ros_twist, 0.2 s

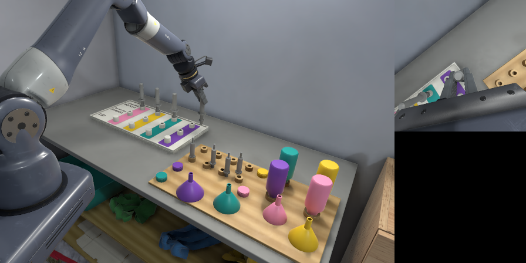R 661 -289 929, 34 -36 -87, -72 -69 0, 17. Base. Camera -334 -432 1326, 87 14 -47, 18 -98 4

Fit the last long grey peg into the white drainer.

twist: {linear: {x: 0.154, y: 0.144, z: 0.000}, angular: {x: 0.01, y: -0.02, z: 0.32}}
gripper: {position: 0.000}
cmd_vel: {linear: {x: 0.000, y: 0.000}, angular: {z: 0.00}}
